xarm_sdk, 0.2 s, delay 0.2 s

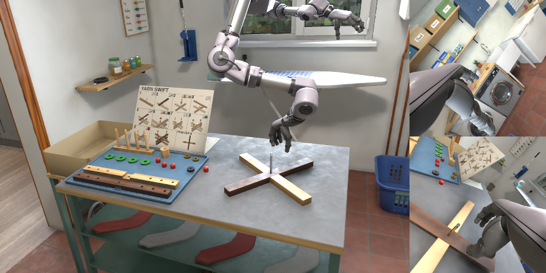R 157 -379 131, 1 0 -100, -71 70 0, 52, tips 15 13 125, 24 80 126, 5 81 126, -14 81 122, -35 81 110. L 419 317 436, 42 2 -91, -80 47 -36, 96, tips 15 12 123, 26 -105 124, 5 -106 125, -16 -106 122, -40 -102 103. Base. Camera 251 -1525 691, -30 86 -41, 95 29 -7
right.set_servo_cartesian([157.4, -378.7, 130.7, -179.8, 0.3, -134.6])
right.set_gripper_position(463)
right.move_thumb(14.7, 13.2, 124.8)
right.move_index(23.5, 80.4, 125.6)
right.move_middle(5.0, 80.7, 125.5)
right.move_ring(-13.8, 80.6, 121.8)
right.move_little(-35.2, 81.0, 109.8)
left.set_servo_cartesian([418.6, 317.4, 436.0, -158.2, 12.5, -115.6])
left.set_gripper_position(850)
left.move_thumb(15.0, 12.0, 123.1)
left.move_index(25.9, -105.4, 124.4)
left.move_middle(5.0, -106.2, 125.3)
left.move_ring(-16.1, -106.3, 121.7)
left.move_little(-39.7, -102.0, 103.2)
base.move(0.0, 0.0, 0.0)

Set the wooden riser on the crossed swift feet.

right.set_servo_cartesian([156.7, -378.2, 162.4, -180.3, 0.4, -134.7])
right.move_thumb(14.7, 12.6, 124.4)
right.move_index(23.6, 80.7, 125.1)
right.move_middle(5.0, 81.3, 125.5)
right.move_ring(-13.9, 80.4, 121.8)
right.move_little(-35.3, 81.1, 109.8)
left.set_servo_cartesian([418.6, 317.5, 436.1, -158.2, 12.6, -115.6])
